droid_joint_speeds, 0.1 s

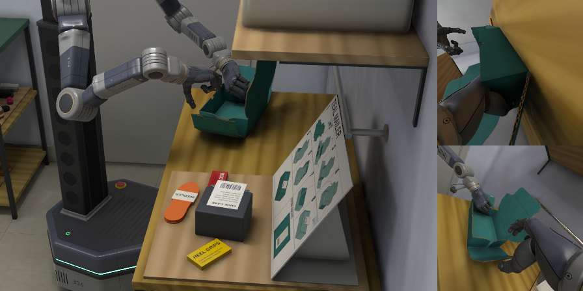R joints 51 41 -45 93 80 -86 -49, 498 -173 166, 13 31 -94, 41 84 34, 73, tips 15 3 124, 24 91 125, 6 91 125, -10 40 66, -22 39 60. L joints 77 39 -111 100 32 -18 -66, 527 128 34, 86 10 -51, -12 99 0, 0, tips 15 -41 123, 16 -52 125, 7 -45 62, -10 -43 56, -22 -42 51. Torso joints 552. Base. Camera 1251 -1682 985, -37 78 -50, 90 43 1

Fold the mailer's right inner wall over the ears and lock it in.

[0.01, 0.12, 0.36, -1.14, 0.74, -0.29, -1.24, 0.24, 0.000, 0.000, 0.000, 0.000, 0.000, 0.000, 0.000, 0.000, 0.000, 0.000, 0.000, 0.000, 0.000, 0.000, 0.000, 0.00, 0.00, 0.00, 0.00, 0.00, 0.00, 0.00, 1.00, 0.000, 0.000, 0.000, 0.000, 0.000, 0.000, 0.000, 0.000, 0.000, 0.000, 0.000, 0.000, 0.000, 0.000, 0.000, 0.000, 0.000, 0.000, 0.00]
